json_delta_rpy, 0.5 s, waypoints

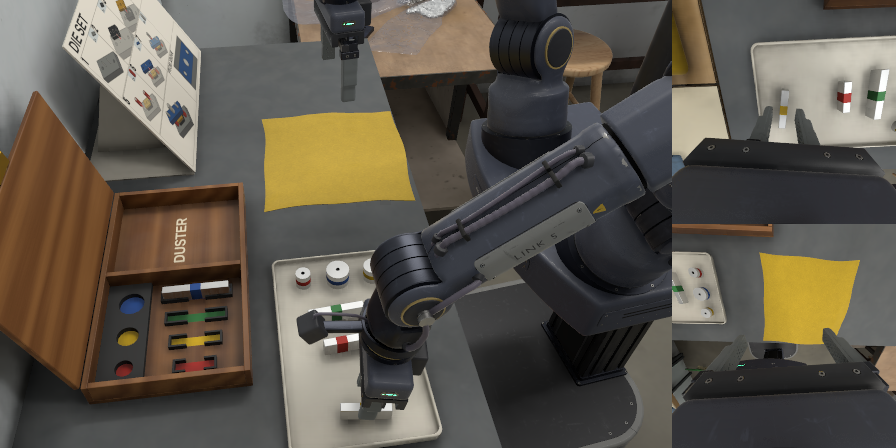R 420 -148 221, 0 0 -100, 0 -100 0, 110. L 497 298 55, 14 -4 -99, -24 -97 0, 32. Base. Camera 628 639 725, -18 -67 -72, -97 25 1

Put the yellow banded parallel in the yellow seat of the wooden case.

{"right": {"position": {"x": 0.0, "y": -0.3, "z": 0.0}, "rotation": {"roll": 0.0, "pitch": -0.1, "yaw": 0.0}}, "left": {"position": {"x": -0.3, "y": 0.8, "z": -31.1}, "rotation": {"roll": 0.5, "pitch": 0.2, "yaw": -0.5}}}
